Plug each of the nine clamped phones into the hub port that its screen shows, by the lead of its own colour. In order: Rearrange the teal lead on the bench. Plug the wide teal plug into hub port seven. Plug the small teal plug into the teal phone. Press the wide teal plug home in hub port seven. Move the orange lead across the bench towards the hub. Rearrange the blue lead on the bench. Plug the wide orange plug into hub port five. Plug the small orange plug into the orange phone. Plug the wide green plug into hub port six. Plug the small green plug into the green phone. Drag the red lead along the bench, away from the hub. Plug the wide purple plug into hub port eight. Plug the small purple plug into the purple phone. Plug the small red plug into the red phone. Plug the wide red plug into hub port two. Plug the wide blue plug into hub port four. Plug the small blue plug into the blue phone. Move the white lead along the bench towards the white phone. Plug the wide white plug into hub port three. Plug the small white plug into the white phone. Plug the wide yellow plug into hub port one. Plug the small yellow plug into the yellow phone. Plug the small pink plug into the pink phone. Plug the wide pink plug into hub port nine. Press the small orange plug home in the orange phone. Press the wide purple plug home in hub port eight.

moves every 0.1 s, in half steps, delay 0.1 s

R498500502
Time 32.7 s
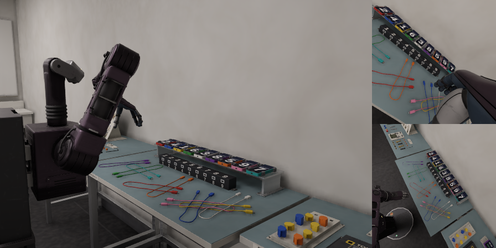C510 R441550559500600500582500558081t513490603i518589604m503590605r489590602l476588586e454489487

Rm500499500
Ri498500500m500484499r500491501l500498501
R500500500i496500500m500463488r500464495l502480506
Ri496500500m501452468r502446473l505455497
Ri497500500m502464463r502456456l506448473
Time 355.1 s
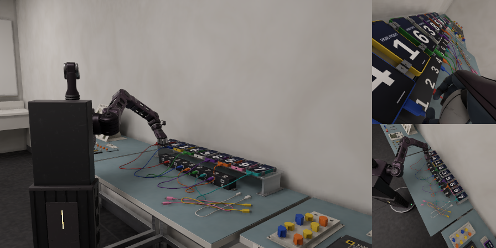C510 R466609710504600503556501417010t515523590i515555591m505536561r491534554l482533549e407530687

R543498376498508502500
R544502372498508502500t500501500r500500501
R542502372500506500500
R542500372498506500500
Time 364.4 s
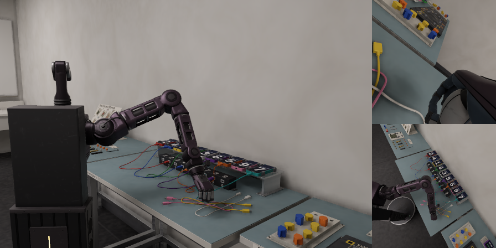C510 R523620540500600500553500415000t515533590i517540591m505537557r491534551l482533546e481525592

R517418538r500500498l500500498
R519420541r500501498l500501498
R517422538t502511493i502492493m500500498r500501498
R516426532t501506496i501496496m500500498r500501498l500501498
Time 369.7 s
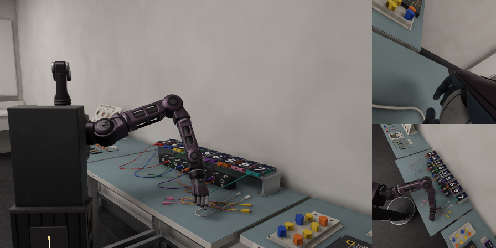C510 R519628536500600500522500402008t514525591i515554592m506536562r492533555l482533549e485535594

R500530500
R498536500
R498532500
R498526502
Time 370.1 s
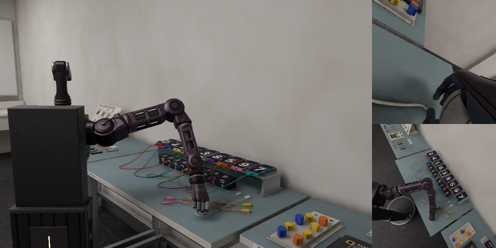C510 R519635536500600500522500402008t514525591i515554592m506536562r492533555l482533549e487541594

R498518502
R498510502
hold
hold
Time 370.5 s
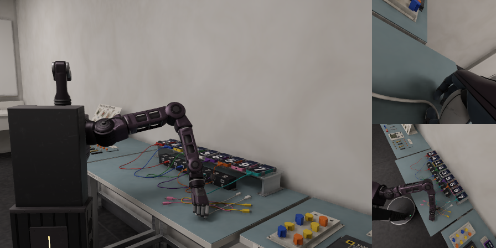C510 R519638536500600500522500403008t514525591i515554592m506536562r492533555l482533549e487543594

hold
R498500500
R498502500
R498504500
R498504502i500501500
R498498502
hold
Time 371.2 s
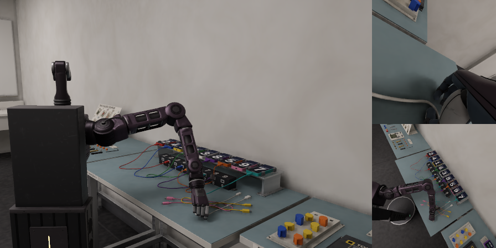C510 R519638536501600500522500403007t514525590i515554591m506536562r492533555l482533549e487543594

hold
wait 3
Rt500505500i500496501
hold
Ri500495500
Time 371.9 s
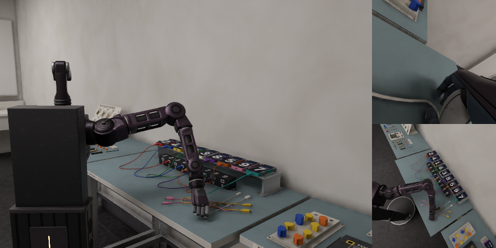C510 R519638536500600500522500403005t514527591i515553592m506536562r492533555l482533549e487543594

Ri501495500
Ri501495500
Rt500502500i501495500
Rt500503500i500495500
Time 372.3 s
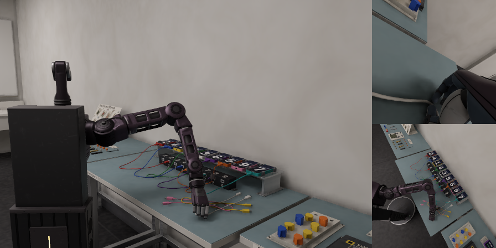C510 R519638536500600500522500403000t514530591i516547592m506536562r492533555l482533549e487543594

Rt500504500
Rt500504500i500495499
Rt500505500i501495499
Rt500505499i501495498
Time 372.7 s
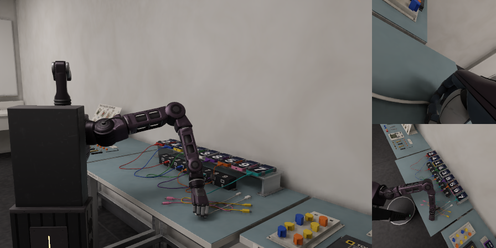C510 R519638536501600500522500403000t514532592i516543593m506536562r492533555l482533549e487543594

Rt501505497
Rt501511493i502490493m500500498r500501498l501500499
Rt502516489i503485488m500500497r500500497l501500498
R498502502t503517489
R498504502m500500497r500500498l501500498
R498506502m500500497r500500498l500500498
Rr500500498
Rm500500497r500500498l500500498
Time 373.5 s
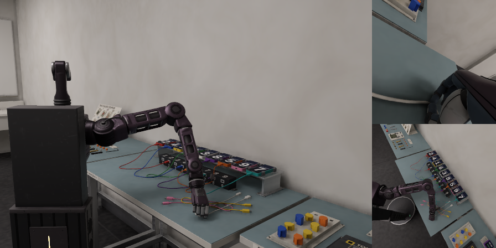C510 R519638536501600500522500402000t515533591i516544592m506536556r492534550l482533545e487543594

Rr500500498
Rm500500497r500500498l500501498
Rr500501498
Rm500501498
R500494502l500501499
R500476502r499501499
R501450504
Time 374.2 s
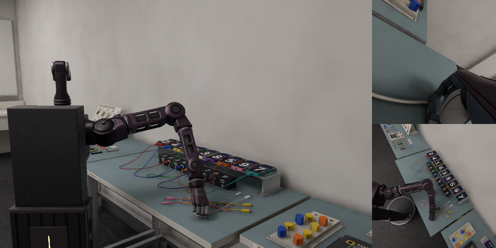C510 R519637536500600500522500403000t515533591i516543592m506537553r492534548l482534543e487541594

R503428512
R508418519r500501499
R515416528
R520418535
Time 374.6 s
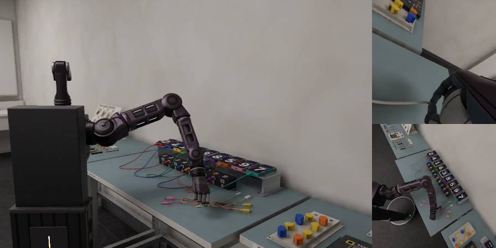C510 R521622539501600500522500403000t515533591i516543592m506537553r491535547l482535543e481529596

R523420539
R523420539
R521422539
R520428535
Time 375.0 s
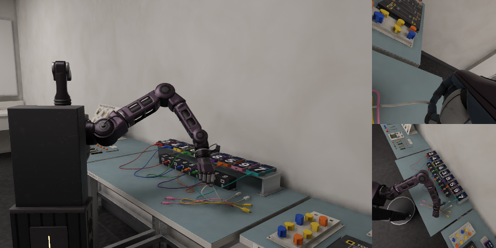C510 R526605547500600500522500403000t515533591i516543592m506537553r492536547l482535543e474519600

R516430530
R511436524e481484510
R510440517e483486508
R506446515e488486501
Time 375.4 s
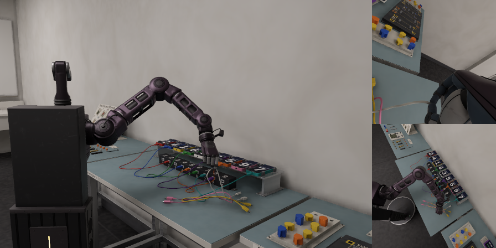C510 R530591553500600500522500402000t515533591i516543592m506537553r492536547l482535543e468515602

R505452511
R503458506
R501460504
R500462504
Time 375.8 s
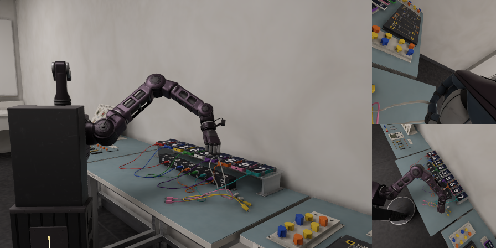C510 R531581555500600500522500402000t515533591i516543592m506537553r492536547l482535543e466511601

R500462504
R500464504
R500464502
R500464502
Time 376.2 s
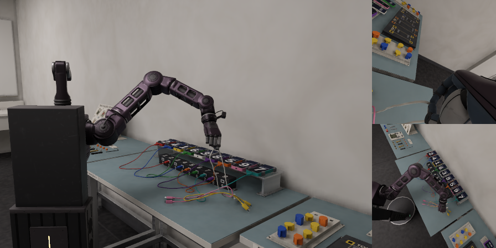C510 R531573556500600500522500403000t515533591i516543592m506537553r492536547l482535543e463508601

R500462502
R500462504
R500462502
R500464502
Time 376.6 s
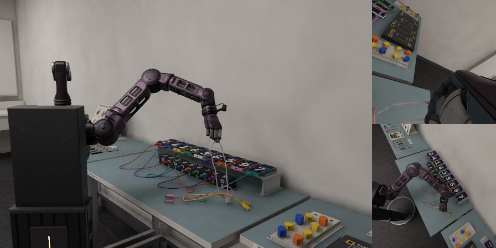C510 R532565556500600500522500403000t515533591i516543592m506537553r492536547l482535543e462506599

R500462502
R498462504
R498462504
R500462504
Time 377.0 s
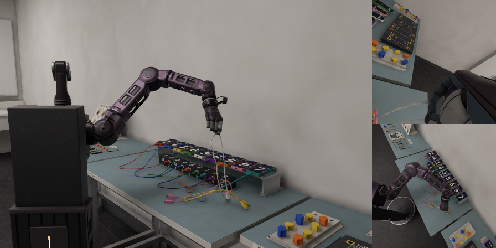C510 R532557557500600500522500403000t515533591i516543592m506537553r492536547l482535543e460504598

R500464502
R500464502
R500464502
R498464502
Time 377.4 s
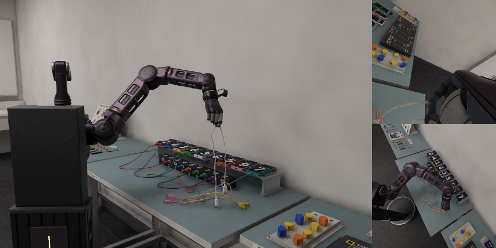C510 R533550558500600500522500402000t515533591i516543592m506537553r492536547l482535543e460503596

R498468502
R498476502
R498488502
hold
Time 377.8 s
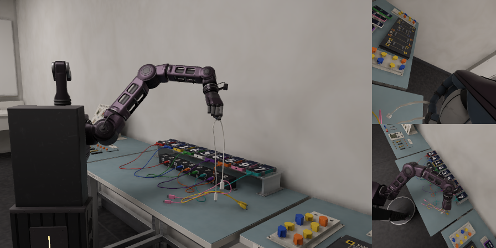C510 R533544558500600500522500403000t515533591i516543592m506537553r492536547l482535543e459502595

hold
hold
hold
hold
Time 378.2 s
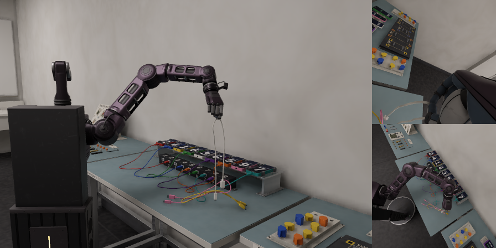C510 R533544558500600500522500403000t515533591i516543592m506537553r492536547l482535543e459502595

R496500500
hold
hold
R498498500
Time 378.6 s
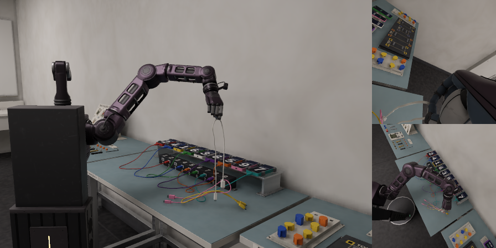C510 R533544558500600500522500403000t515533591i516543592m506537553r492536547l482535543e459502595

hold
hold
R498548500
R498576500
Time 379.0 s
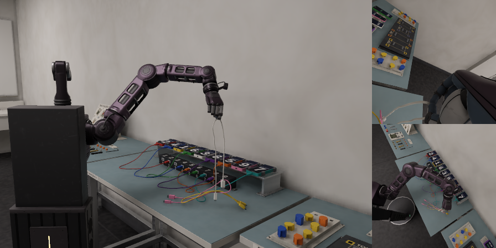C510 R533545558501600500522500403000t515533591i516543592m506537553r492536547l482535543e460503596

R498492502
R498402502
R494472499500500500500
R494578497
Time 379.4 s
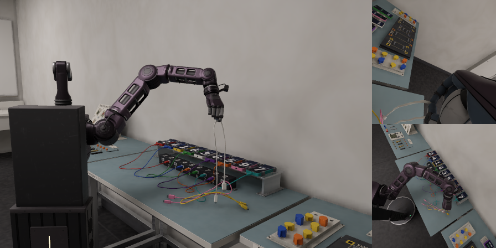C510 R533541558501600500522500403000t515533591i516543592m506537553r492536547l482535543e460502595

R500524502
R500414502
R492428499
R490506497
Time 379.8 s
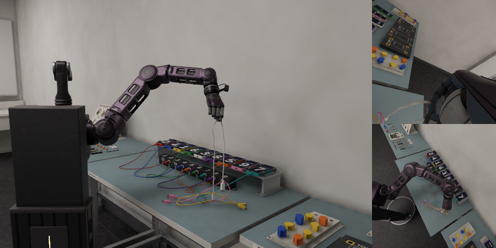C510 R533540558500600500522500403000t515533591i516543592m506537553r492536547l482535543e459501595

R500532500
R502516502
R498504500
R494498499
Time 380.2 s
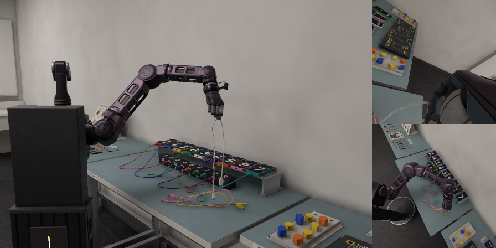C510 R533544558500600500522500402000t515533591i516543592m506537553r492536547l482535543e460502596

hold
hold
hold
hold
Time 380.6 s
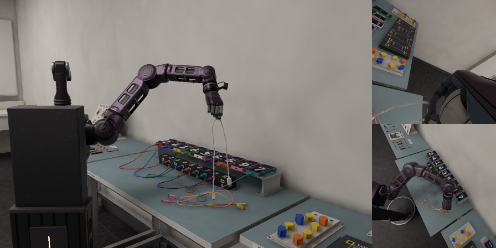C510 R533544558500600500522500402000t515533591i516543592m506537553r492536547l482535543e460502596

hold
hold
hold
hold
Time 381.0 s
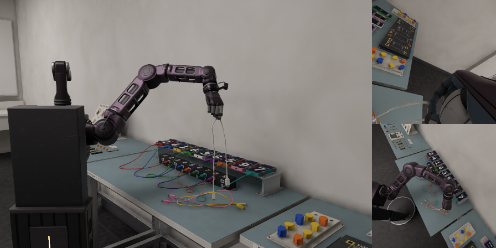C510 R533544558500600500522500402000t515533591i516543592m506537553r492536547l482535543e460502596

hold
hold
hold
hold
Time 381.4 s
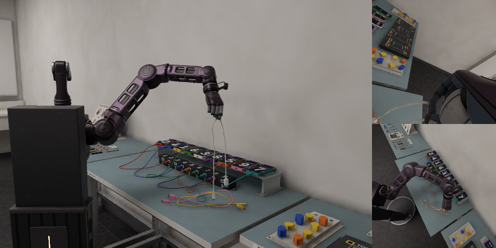C510 R533544558500600500522500402000t515533591i516543592m506537553r492536547l482535543e460502596

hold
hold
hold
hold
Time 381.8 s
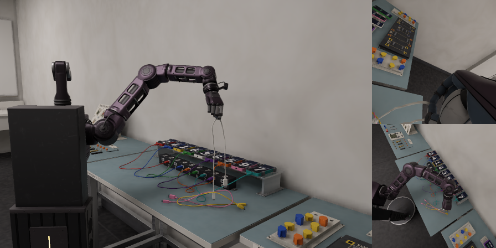C510 R533544558500600500522500402000t515533591i516543592m506537553r492536547l482535543e460502596

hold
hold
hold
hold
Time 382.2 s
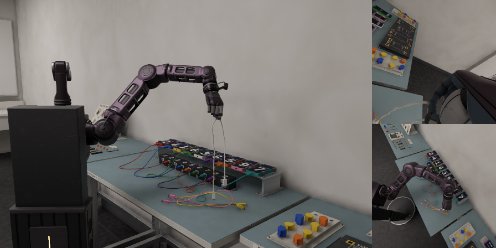C510 R533544558500600500522500402000t515533591i516543592m506537553r492536547l482535543e460502596

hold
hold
R493486495
R487470490
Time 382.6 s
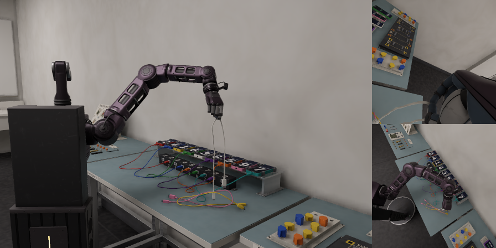C510 R533543557500600500522500402000t515533591i516543592m506537553r492536547l482535543e459502595

R481458488
R479456487
R481458488
R485460488
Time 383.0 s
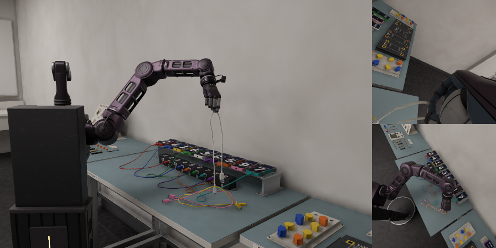C510 R529534555500600500522500403000t515533591i516543592m506537553r492536547l482535543e457499593

R487466490
R487476492
R490486497
R496494500
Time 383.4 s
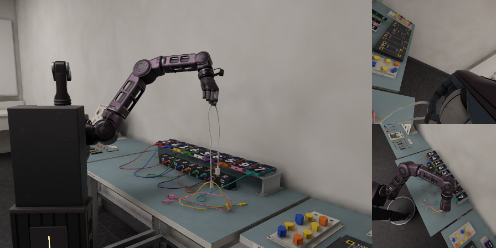C510 R527529553500600500522500402000t515533591i516543592m506537553r492536547l482535543e455497591

hold
hold
hold
hold
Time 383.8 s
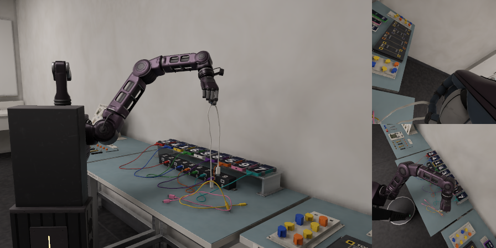C510 R527529553500600500522500402000t515533591i516543592m506537553r492536547l482535543e455497591

R506500515495500495500
R516500530487500488500
R525502543482500486500
R528504550482500484500
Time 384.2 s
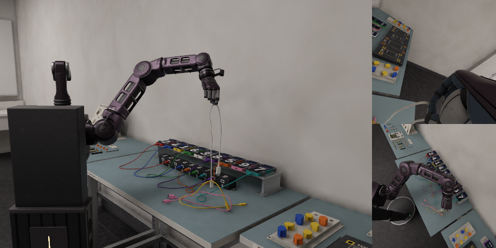C510 R531529558506599492522491403000t515533591i516543592m506537553r492536547l482535543e456500597

R528504548482500484500
R525504541484500486500
R520502533487500488500
R515500526489500489500
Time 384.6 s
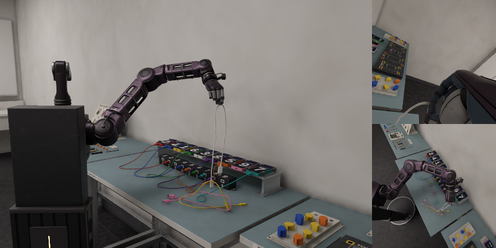C510 R537530567517597480520477405000t515533591i516543592m506537553r492536547l482535543e457507605

R506500515
hold
hold
hold
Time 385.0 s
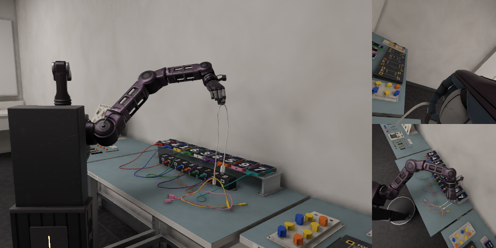C510 R539530569519596478519474405000t515533591i516543592m506537553r492536547l482535543e458509607

hold
hold
hold
hold
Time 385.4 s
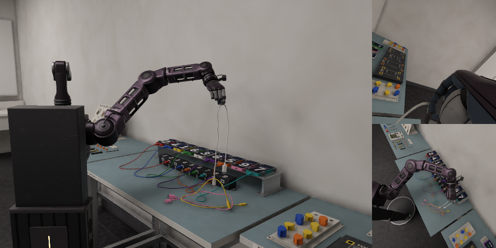C510 R539530569519596478519474405000t515533591i516543592m506537553r492536547l482535543e458509607

hold
hold
hold
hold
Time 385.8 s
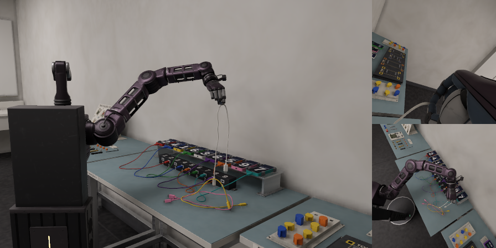C510 R539530568519596478519474405000t515533591i516543592m506537553r492536547l482535543e458509607

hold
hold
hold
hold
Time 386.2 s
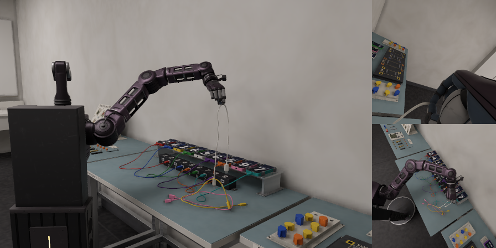C510 R539530568519596478519474405000t515533591i516543592m506537553r492536547l482535543e458509607

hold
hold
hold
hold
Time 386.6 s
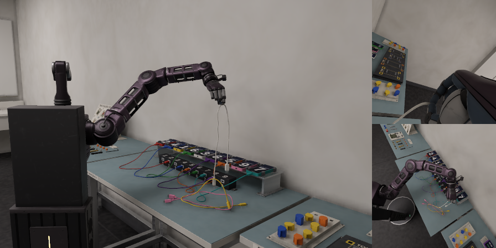C510 R539530568519596478519474405000t515533591i516543592m506537553r492536547l482535543e458509607

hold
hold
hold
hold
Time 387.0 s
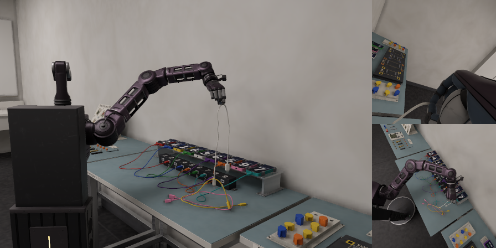C510 R539530568519596478519474405000t515533591i516543592m506537553r492536547l482535543e458509607

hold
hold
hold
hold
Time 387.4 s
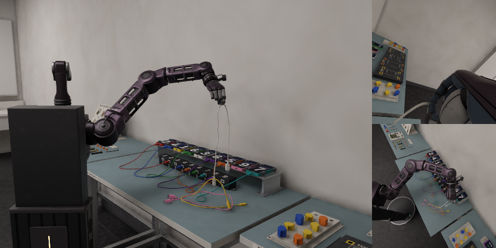C510 R539530568519596478519474405000t515533591i516543592m506537553r492536547l482535543e458509607

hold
B501501500
B503505499
B507512496
B512520494
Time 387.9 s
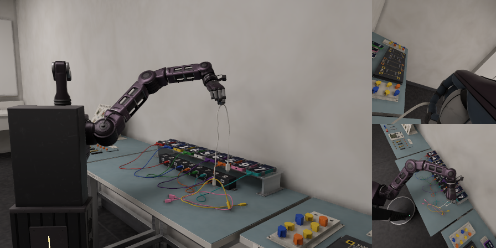C510 R538531569519596478519474405000t515533591i516543592m506537553r492536547l482535543e455508608

B518527492
B522534490
B526539488
B529545486
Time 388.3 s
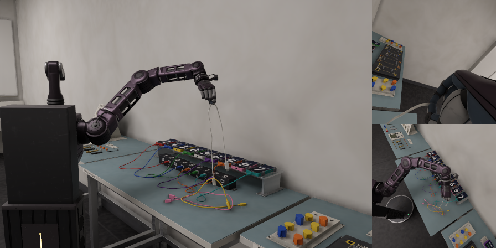C510 R525530572519596477517474405000t515533591i516543592m506537553r492536547l482535543e443508614

B532549485
B534553484
B537557484
B538558483
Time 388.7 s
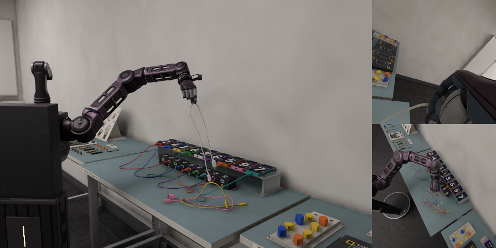C510 R504530578518596477512474404000t515533591i516543592m506537553r492536547l482535543e423508625

B539559482
B538559482
B538558483
B537556483
